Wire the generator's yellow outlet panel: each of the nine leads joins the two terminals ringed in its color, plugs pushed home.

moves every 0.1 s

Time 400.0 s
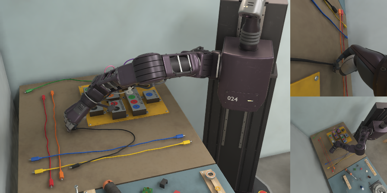C533 R430704514459587526444498417011t511523605i513556605m506537557r492535550l482534546e500628487

Rt502492500i500510500m500499503r500498503l500500501
Rt503494500i500503500m499500504r500499503l500500501
Rt502497500r500500504l501499504
Rt501506499i500495499r500501502l501499503
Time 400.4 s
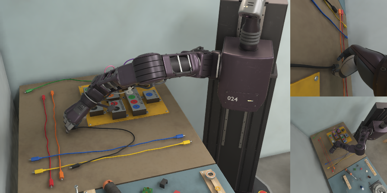C533 R430704514459587526444498417018t512518604i513562605m505536561r492533554l482534548e500628487

Rt502516497i501486497m500500499r500501499l500500501
R501499500t503526492i503478493m500500497r500500497l500500498
Rt503524492i503479493
Rt501512496i502489496m500500497r500500498l501500498
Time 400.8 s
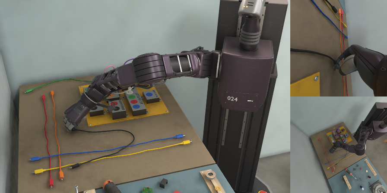C533 R430704514459587526444498417000t514531602i514552603m505536559r492534552l482533548e500628487

Rt499501501i500497500m500500497r500500498l501501498
Rt498493502i499505501r500500498
R501497500t499493502i499506502m500500498r500500498l500500498
R501495500t499497501i499503501m500501500r499501499l500500499
